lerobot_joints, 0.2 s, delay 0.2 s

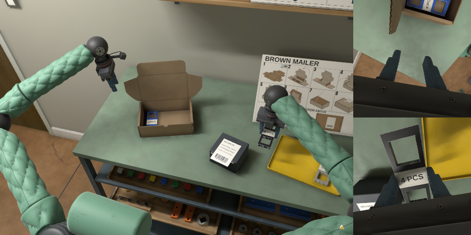R joints 130 56 -116 103 111 -93 50, 737 -369 1050, 0 -1 -100, -13 -99 1, 51. L joints 126 54 -101 96 117 -99 -26, 746 331 1162, 3 -14 -99, -94 -34 2, 42. Torso joints 477. Base. Camera -196 -347 2100, 64 26 -73, 31 -95 -7
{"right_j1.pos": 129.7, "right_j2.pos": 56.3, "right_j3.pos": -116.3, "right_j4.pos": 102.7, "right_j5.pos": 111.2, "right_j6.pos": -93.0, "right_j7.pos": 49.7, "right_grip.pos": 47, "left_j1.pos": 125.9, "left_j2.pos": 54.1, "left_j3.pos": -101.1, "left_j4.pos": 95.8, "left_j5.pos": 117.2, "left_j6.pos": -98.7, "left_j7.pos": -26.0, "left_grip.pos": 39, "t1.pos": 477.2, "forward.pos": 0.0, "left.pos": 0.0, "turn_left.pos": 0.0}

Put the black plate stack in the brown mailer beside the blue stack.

{"right_j1.pos": 127.3, "right_j2.pos": 48.2, "right_j3.pos": -113.8, "right_j4.pos": 102.9, "right_j5.pos": 113.9, "right_j6.pos": -89.7, "right_j7.pos": 51.4, "right_grip.pos": 38, "left_j1.pos": 125.9, "left_j2.pos": 54.1, "left_j3.pos": -101.1, "left_j4.pos": 95.9, "left_j5.pos": 117.2, "left_j6.pos": -98.7, "left_j7.pos": -25.9, "left_grip.pos": 39, "t1.pos": 477.7, "forward.pos": 0.0, "left.pos": 0.0, "turn_left.pos": 0.0}
